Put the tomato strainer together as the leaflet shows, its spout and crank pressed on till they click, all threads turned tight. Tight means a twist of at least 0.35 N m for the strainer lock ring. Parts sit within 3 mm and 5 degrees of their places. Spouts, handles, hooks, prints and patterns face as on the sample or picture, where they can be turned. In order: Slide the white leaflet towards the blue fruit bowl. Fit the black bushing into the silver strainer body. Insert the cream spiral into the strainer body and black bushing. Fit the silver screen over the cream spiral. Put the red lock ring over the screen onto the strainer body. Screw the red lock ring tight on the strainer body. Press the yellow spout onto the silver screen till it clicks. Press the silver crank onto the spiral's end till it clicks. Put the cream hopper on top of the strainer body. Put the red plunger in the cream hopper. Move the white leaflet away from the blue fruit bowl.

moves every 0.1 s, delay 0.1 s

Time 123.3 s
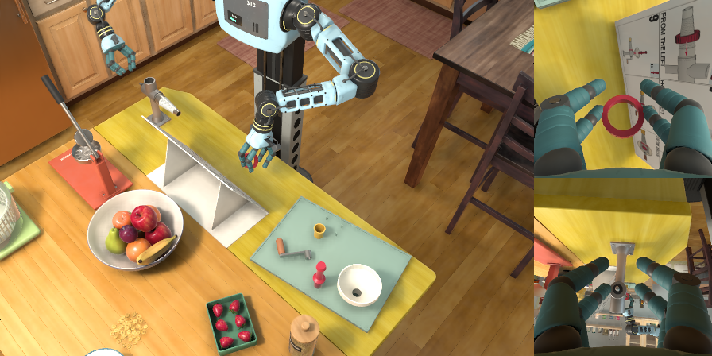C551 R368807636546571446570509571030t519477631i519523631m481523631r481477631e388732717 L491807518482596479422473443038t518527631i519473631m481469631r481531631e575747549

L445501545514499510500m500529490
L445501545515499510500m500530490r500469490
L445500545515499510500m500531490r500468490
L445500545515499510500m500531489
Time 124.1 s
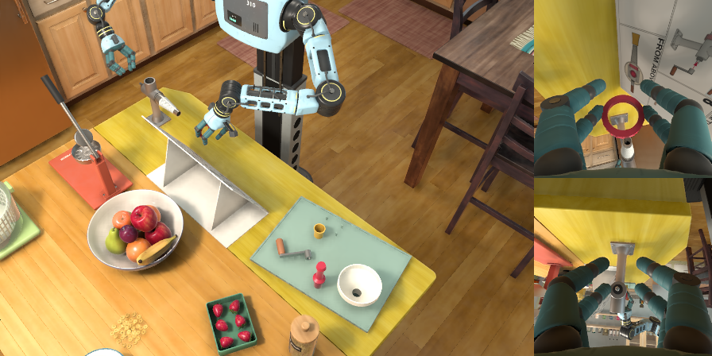C551 R368807636546571446570509571030t519477631i519523631m481523631r481477631e388732717 L453808549462592510429478433038t518527631i519473631m481469631r481531631e549762544

L461500534509499506500m500534488
L470499527506499504500m500534487r500464487
L481499519m500535487r500463487
L489499511
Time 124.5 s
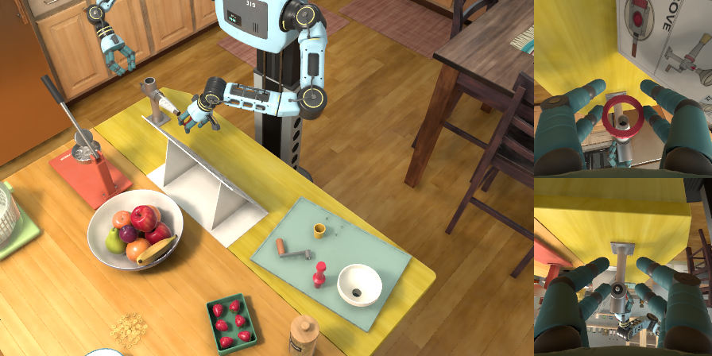C551 R367807636546571446570509571030t519477631i519523631m481523631r481477631e388732717 L436808564455586523431482430038t518527631i519473631m481469631r481531631e537767545

Lm500536486r500462486
hold
Lm500537486r500461485
Lm500537485
Lm500538485r500460484
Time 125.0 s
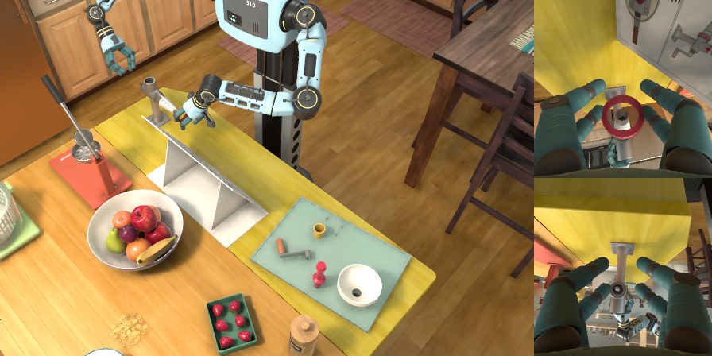C551 R368807636546571446570509571030t519477631i519523631m481523631r481477631e388732717 L432808567454586523431482430038t518527631i519473631m481469631r481531631e534768546

hold
Lm500539484r500459484
L502500500
L503500500m500540483r500459483
hold
hold
Lm500541483
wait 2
L500500502
L498501504501501501500
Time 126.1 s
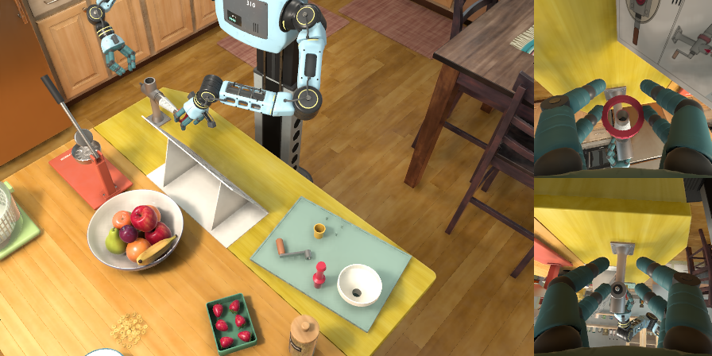C551 R368807636546571446570509571030t519477631i519523631m481523631r481477631e388732717 L433808567454586523431482430038t518527631i519473631m481469631r481531632e534768546

L493502508
L489503512501501501500
L485504516501501501500
L482503518
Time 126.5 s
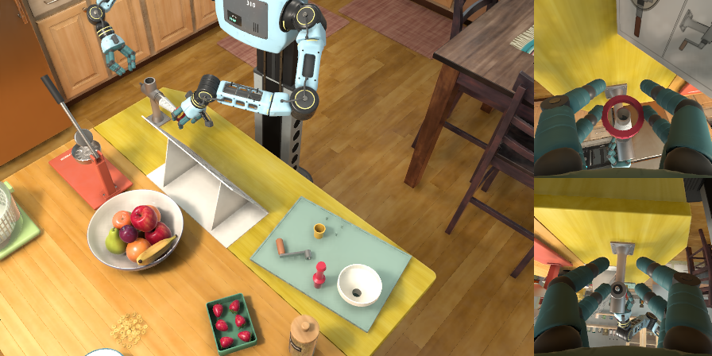C551 R368807636546571446570509571030t519477631i519523631m481523631r481477631e388732717 L430809569453585525431482430038t518527631i519473631m481469631r481531632e532769547

L480502520501500501500
L480501521
L480499521
L480499521
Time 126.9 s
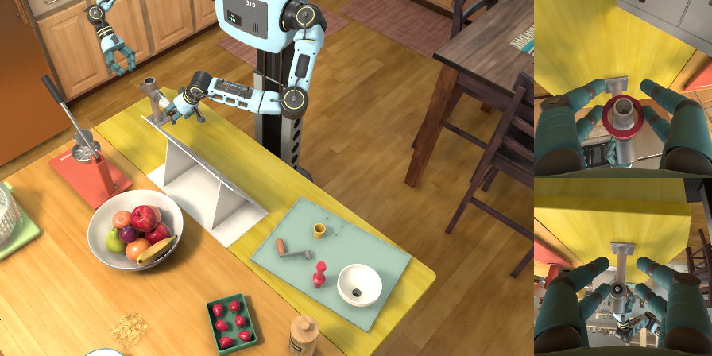C551 R367807636546571446570509571030t519477631i519523631m481523631r481477631e388732717 L422810577453584526431483430038t518527631i519473631m481469631r481531632e525771549

L481498519
L483499518
L486498515
L489498513
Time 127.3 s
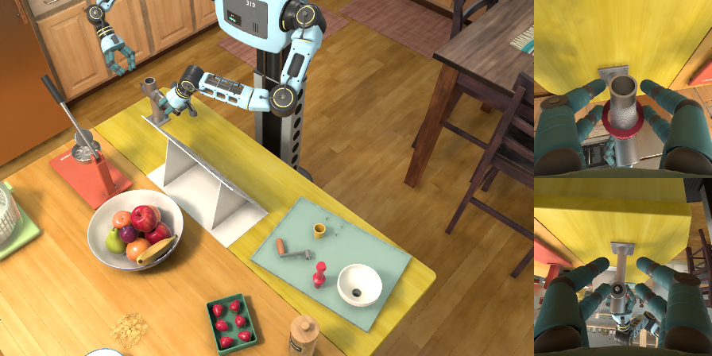C551 R367807636546571446570509571030t519477631i519523631m481523631r481477631e388732717 L416810583453584526431483430038t518527631i519473631m481469631r481531632e516771552

L492497510
L494497508
L496498505
L498498504
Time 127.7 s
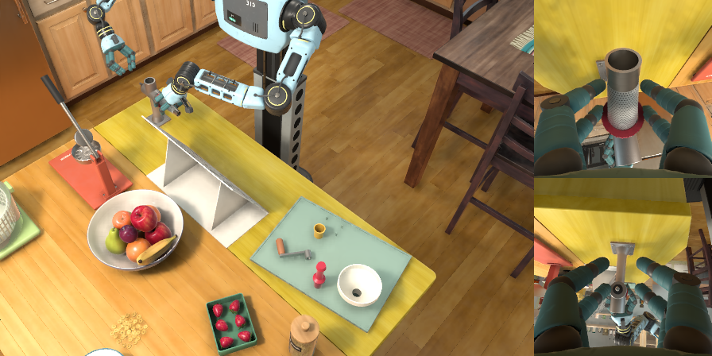C551 R368807636546571446570509571030t519477631i519523631m481523631r481477631e388732717 L412809587453584526431483430038t518527631i519473631m481469631r481531632e512771554

hold
hold
hold
L501499501501500501500
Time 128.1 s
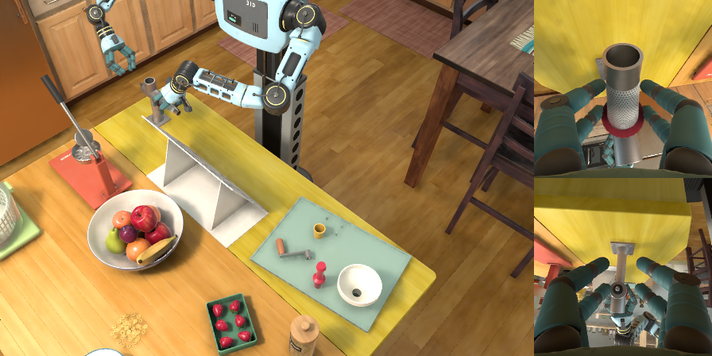C551 R368807636546571446570509571030t519477631i519523631m481523631r481477631e388732717 L411809588453584526431482430038t518527631i519473631m481469631r481531632e511771554

L501500501502500502500
L501500501504500503500
L500500502504500504500
L500500503504500503500
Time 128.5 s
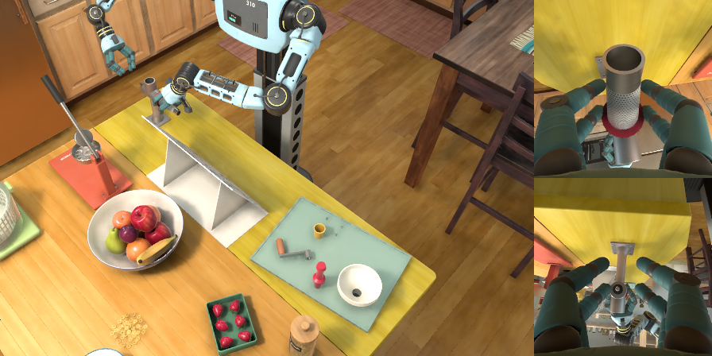C551 R368807636546571446570509571030t519477631i519523631m481523631r481477631e388732717 L411809589451582528431483430038t518527631i519473631m481469631r481531632e512772554

L499499504503501503500
L498499503502501502500
L498499503
L499499503
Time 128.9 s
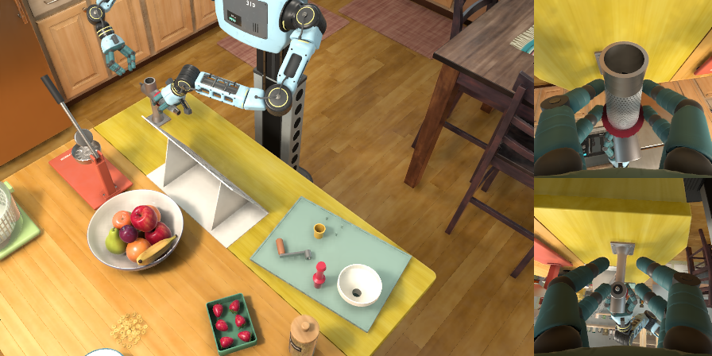C551 R368807636546571446570509571030t519477631i519523631m481523631r481477631e388732717 L410810590449580531431483430038t518527631i519473631m481469631r481531632e513773555

hold
hold
hold
L501499501500500501500
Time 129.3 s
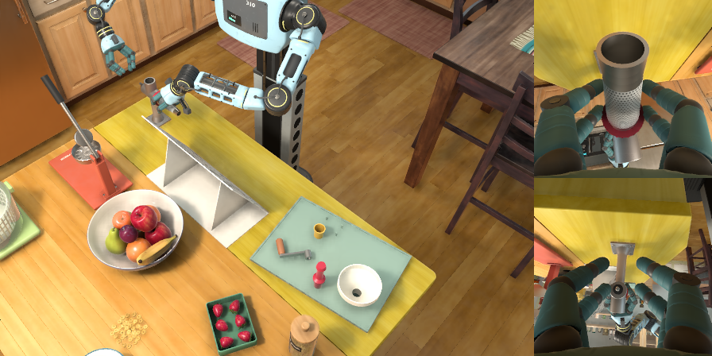C551 R367807636546571446570509571030t519477631i519523631m481523631r481477631e388732717 L409810590449580531431483430038t518527631i519473631m481469631r481531632e512773555

L501499501499500502500
L501499501496500505500
L501499501492500508500
L501499501486500513500
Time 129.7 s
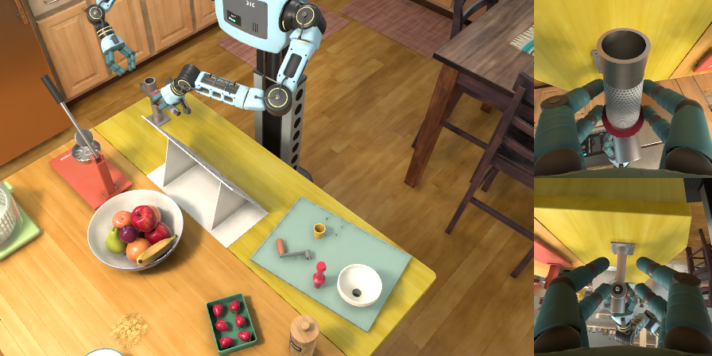C551 R367807636546571446570509571030t519477631i519523631m481523631r481477631e388732717 L409810590446579529432479430038t518527631i519473631m481469631r481531632e513773555

L500499501482500517500
L500499501479500521500
L500499501477501522500
L501499500477501523500
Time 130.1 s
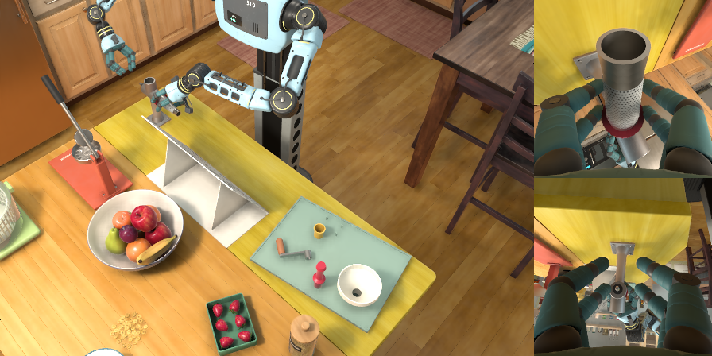C551 R368807636546571446570509571030t519477631i519523631m481523631r481477631e388732717 L408809590433572515437455436038t518527631i519473631m481469631r481531632e517776555

L501498501476500523500
L501498501476500523500
L501498501476500523500
L501498501477500523500
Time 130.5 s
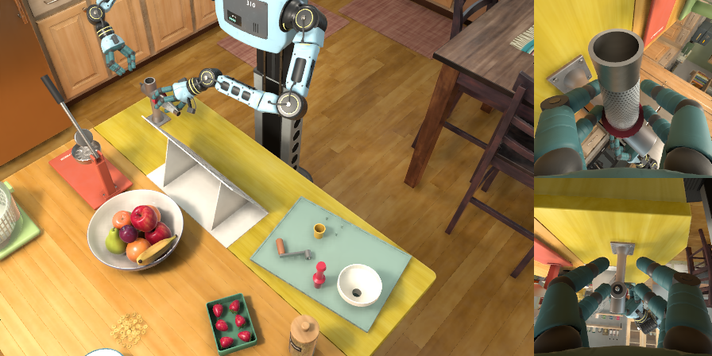C551 R368807636546571446570509571030t519477631i519523631m481523631r481477631e388732717 L408809589413550496457421456038t518527631i519472631m481469631r481531632e524782558

L501498501477500523500
L501498501476500524500
L501497501476500524500
L501498500476499523500
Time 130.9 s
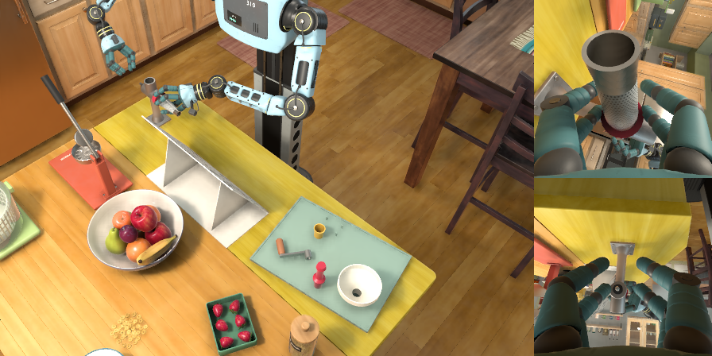C551 R368807636546571446570509571030t519477631i519523631m481523631r481477631e388732717 L407808589404525487479405478039t518527631i519472631m481469632r481530632e531791567

L502499500477499522500
L502500501478500520500
L501500502481500518500
L501500501486500513500
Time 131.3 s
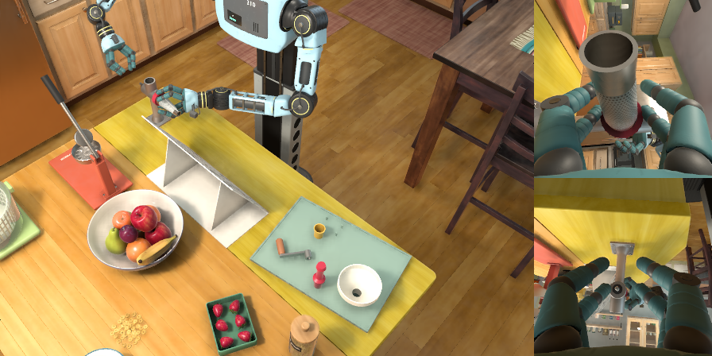C551 R368807637546571446570509571030t519477631i519523631m481523631r481477631e388732717 L407806589402491484508401508039t518527631i519472631m481468632r481529632e535798580

L501500501491501509500
L501499501495501505500
L502499501497500502500
hold
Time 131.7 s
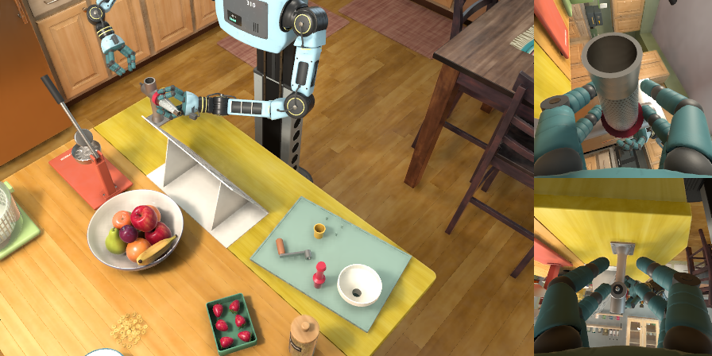C551 R368807636546571446570509571030t519477631i519523631m481523631r481477631e388732717 L407806589403479486519403518039t518527631i519472631m481469632r481530632e532796577

hold
hold
Lt500507500i500493500m500536486r500465486
L501500501t500512500i500488500m500531489r500471489
Lm500530489r500473489
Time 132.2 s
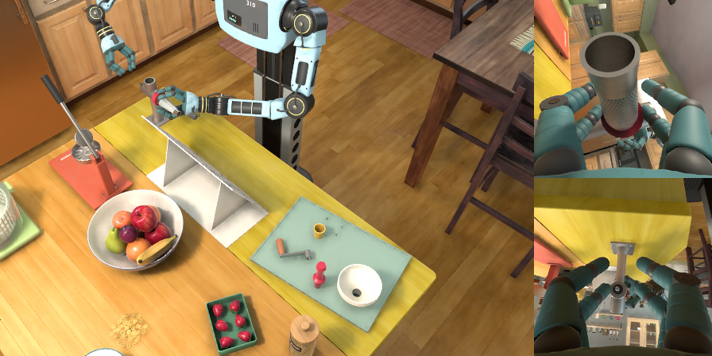C551 R368807636546571446570509571030t519477631i519523631m481523631r481477631e388732717 L407806589403479486519404519045t518531631i519470631m481468632r481530632e532797577

Lm500528490r500474490
L502499501500499501500m500526490r500475491
Lm500524491r500476492
L503499502m500523492r500477493
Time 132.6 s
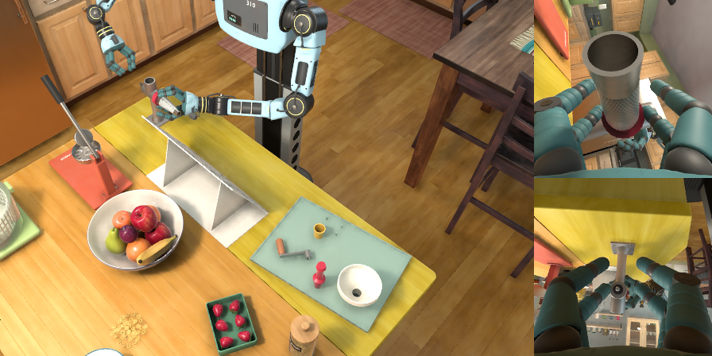C551 R367807636546571446570509571030t519477631i519523631m481523631r481477631e388732717 L407806589403478486519404519062t518539631i519461631m481469631r481531631e532797577

L503499502500499500500m500522493r500479493
Lm500521494r500480494
L503499502500499500500m500519495r500482495
Lm500518495r500483495
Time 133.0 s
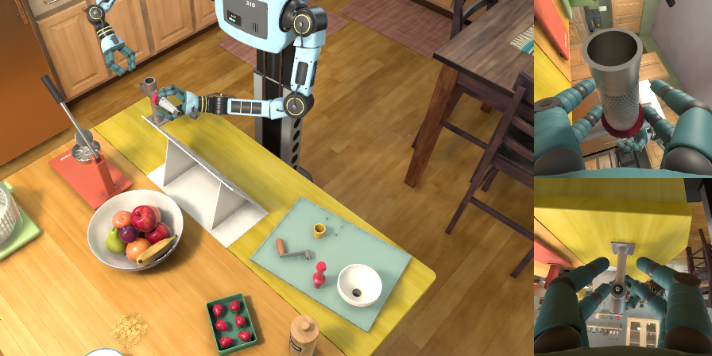C551 R367807636546571446570509571030t519477631i519523631m481523631r481477631e388732717 L407806589404478484519404519062t518539631i519461631m481469630r481531630e532797578

L503500502500499500500m500517496r500485496
Lm500515497r500486497
L503500502500499500500m500514497r500488497
Lm500513498r500489498
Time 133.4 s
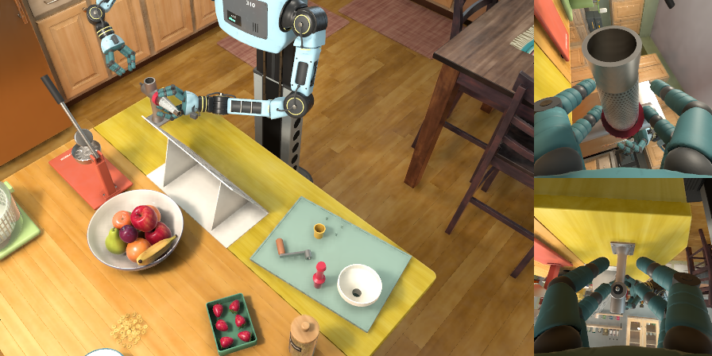C551 R367807636546571446570509571030t519477631i519523631m481523631r481477631e388732717 L407806589404478483519404519062t518539631i519461631m481468630r481531630e532797579

L503500502500499500500m500511498r500490498
Lm500510498r500492499
L503500502500499500500m500509499r500493499
Lm500507499r500494499
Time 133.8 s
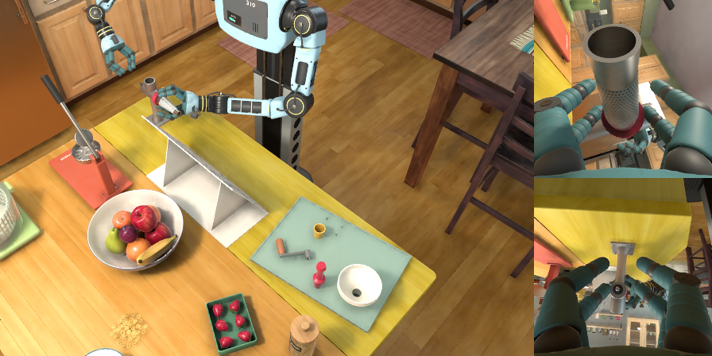C551 R367807636546571446570509571030t519477631i519523631m481523631r481477631e388732717 L407806589404478482518404519062t518539631i519461631m481468630r481532630e532798580

L503499502m500506499r500495499
L503499502500499500500m500504500r500497500
Lm500503500r500498500
Lm500502500r500499500
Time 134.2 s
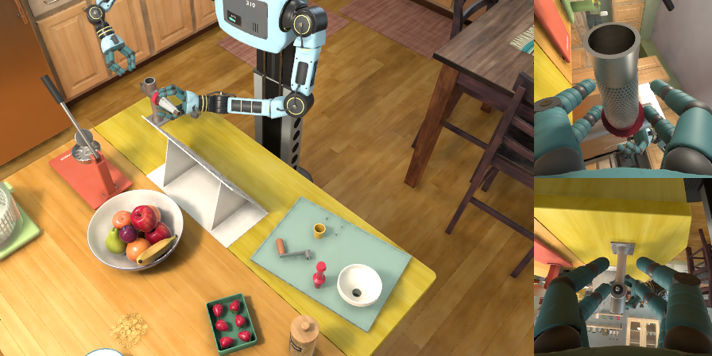C551 R367807636546571446570509571030t519477631i519523631m481523631r481477631e388732717 L407806589404478481518404519062t518539631i519461631m481467631r481533631e532798580

L503499502500499500500m500501500r500500501
Lm500501500r500501500
L502500501501499501500m500499500r500502500
L502500501m500499500r500503500
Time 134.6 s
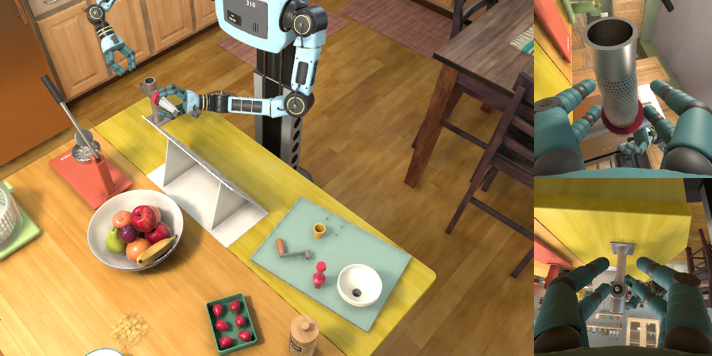C551 R368807636546571446570509571030t519477631i519523631m481523631r481477631e388732717 L408806590404478480518403519062t518539631i519461631m481466631r481534631e532798581

Lm500498500r500504500
L502499501500499500500m500497500r500504500
Lm500496500
L502499500500499500500r500502500
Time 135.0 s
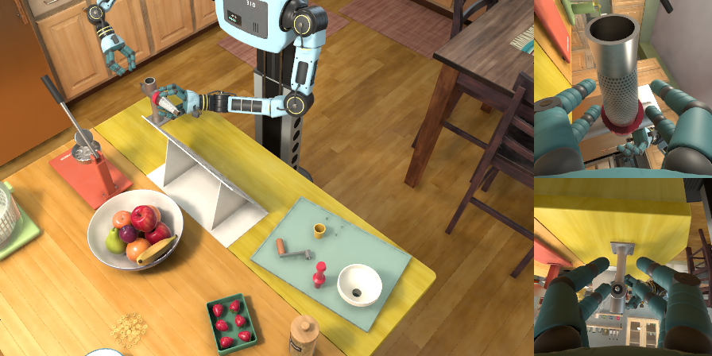C551 R368807636546571446570509571030t519477631i519523631m481523631r481477631e388732717 L408806590405478479518403519062t518539631i519461631m481464631r481538631e532798581

L502500500500499500500
hold
L502500501500499500500
hold
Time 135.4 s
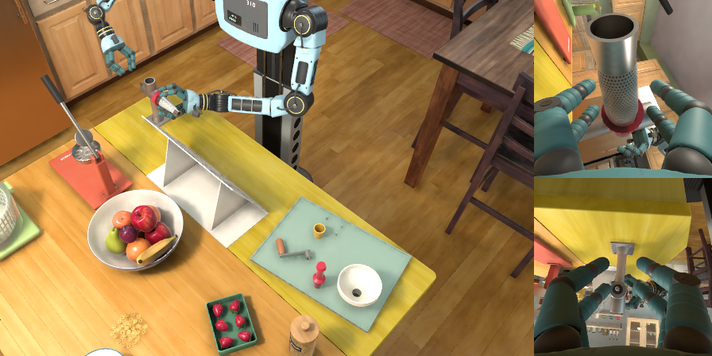C551 R368807636546571446570509571030t519477631i519523631m481523631r481477631e388732717 L408807590405478478518403519062t518539631i519461631m481461631r481539631e532799582

L501499501501499500500
L501499500
L502499500503499498500
L502499500507499494500
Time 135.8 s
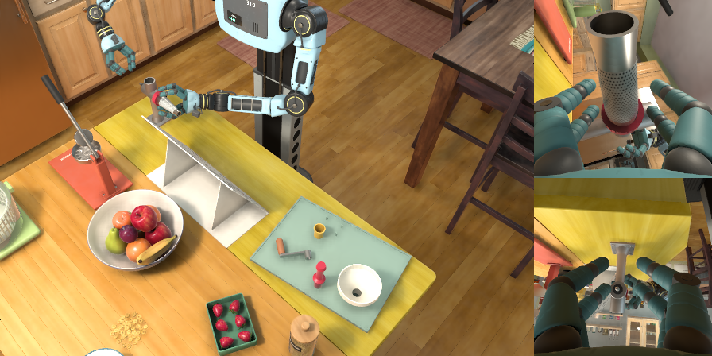C551 R368807636546571446570509571030t519477631i519523631m481523631r481477631e388732717 L408807590405478477518403518062t518539631i519461631m481461631r481539631e532799583

L502500500512499489500
L502499500517499483500e512507523
L502497500522499480500
L501496501525500477500
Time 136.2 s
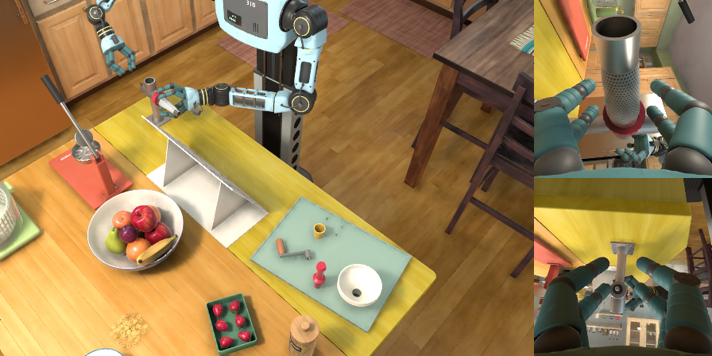C551 R368807636546571446570509571030t519477631i519523631m481523631r481477631e388732717 L408807589404493473505400506062t518539631i519461631m481461631r481539631e536801588

L501498502528501474500
L501501502529501472500
L501501502529501471500
L502500503529501471500
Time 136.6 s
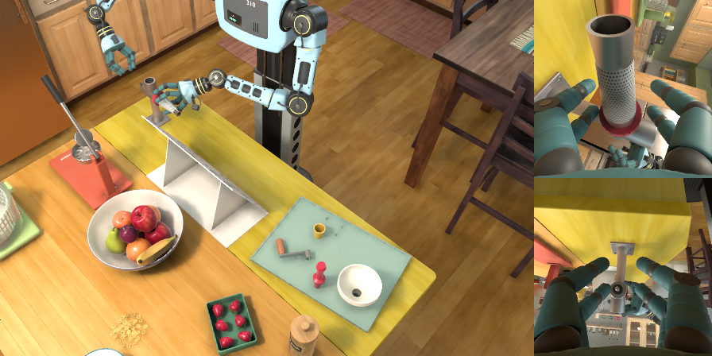C551 R368807636546571446570509571030t519477631i519523631m481523631r481477631e388732717 L408807589407530477476406474062t518539631i519461631m481461631r481539631e533798582

L502499503529501472500
L502499502529501472500
L501499500529501472500e463484491
L501498500529501472500
